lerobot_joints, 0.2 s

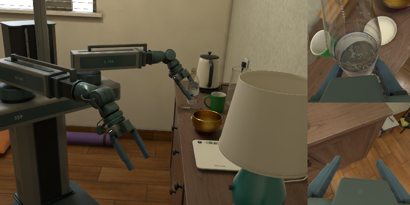R joints -14 16 51 0 -50 0, 653 -20 895, 63 15 -76, 24 -97 1, 80. L joints 69 4 17 33 -64 -85, 349 619 896, 61 24 -75, -3 -95 -32, 60. Torso joints 587. Camera 1320 -613 1446, -67 65 -36, 68 73 5
{"right_j1.pos": -14.0, "right_j2.pos": 16.4, "right_j3.pos": 50.6, "right_j4.pos": -0.2, "right_j5.pos": -49.7, "right_j6.pos": 0.0, "right_grip.pos": 100, "left_j1.pos": 68.7, "left_j2.pos": 3.9, "left_j3.pos": 16.9, "left_j4.pos": 32.8, "left_j5.pos": -63.7, "left_j6.pos": -84.7, "left_grip.pos": 75, "t1.pos": 587.2}

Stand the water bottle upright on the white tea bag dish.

{"right_j1.pos": -14.0, "right_j2.pos": 16.4, "right_j3.pos": 50.7, "right_j4.pos": -0.2, "right_j5.pos": -49.7, "right_j6.pos": 0.0, "right_grip.pos": 100, "left_j1.pos": 66.2, "left_j2.pos": 12.9, "left_j3.pos": 25.8, "left_j4.pos": 38.6, "left_j5.pos": -69.8, "left_j6.pos": -84.0, "left_grip.pos": 70, "t1.pos": 587.3}
